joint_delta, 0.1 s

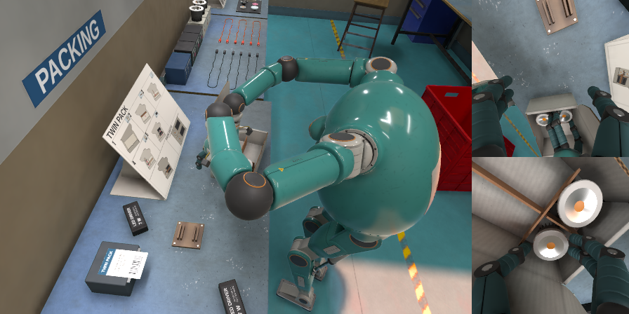R joints 101 14 -74 77 83 -82 -56, 439 148 63, 1 11 -99, -76 65 6, 59, tips 0 -39 145, 12 37 147, -12 36 147. L joints 92 96 -70 127 -79 83 53, 382 312 159, 1 0 -100, 100 0 1, 119, tips 0 69 145, 12 -67 147, -12 -67 147. Torso joints 443. Base. Camera 33 882 901, 32 -63 -70, -87 -49 5

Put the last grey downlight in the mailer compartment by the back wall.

R501498499498500499499504t500499500i500500500m500506500 L500501500500500500499499t500500501i500500500m500500500 B500500500
